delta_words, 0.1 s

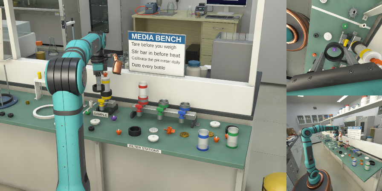R -226 606 1593, -1 100 0, -17 0 99, 59. Camera 796, 0 38 92, 100 1 0

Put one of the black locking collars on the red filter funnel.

R right 76 up 30 away 12 ccw 1 tipright 1 close 10
